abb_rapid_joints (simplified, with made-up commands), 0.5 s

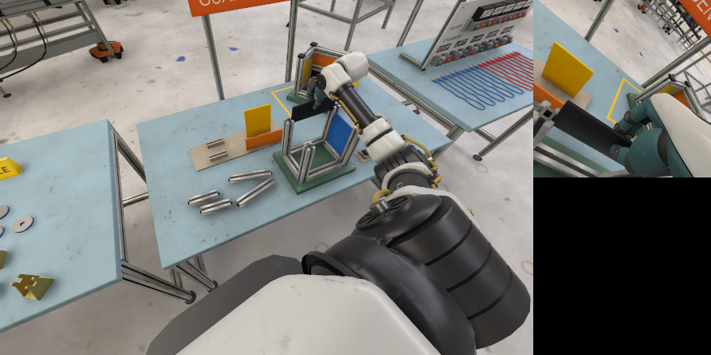R joints 19 53 85 45 -66 7, 505 -576 270, 5 -5 -100, 98 -20 6, 1, tips 15 37 124, 24 53 126, 7 54 125, -10 43 56, -21 39 53. Torso joints 455. Base. Head -35 55. Camera 50 -48 766, 47 -33 -82, -57 -82 0
MoveAbsJ [19.1,53.2,84.6,44.5,-66.0,6.8], v10, fine, tool0;
g_MoveTo 1.1;
Set_thumb [15.1,37.4,124.0];
Set_index [24.4,53.1,125.7];
Set_middle [6.6,53.9,124.9];
Set_ring [-9.8,42.6,56.0];
Set_little [-21.0,39.2,53.1];
Set_torso [454.7];
Set_base [0.0,0.0,0.0];
Set_head [-34.9,54.9];

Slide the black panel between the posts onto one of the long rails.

MoveAbsJ [17.6,49.9,81.2,42.3,-61.7,4.7], v80, fine, tool0;
g_MoveTo 0.0;
Set_thumb [17.2,54.9,117.7];
Set_index [21.7,44.3,121.7];
Set_middle [5.3,45.3,120.7];
Set_ring [-10.0,41.9,56.0];
Set_little [-20.5,39.5,53.8];
Set_base [0.0,0.1,0.0];
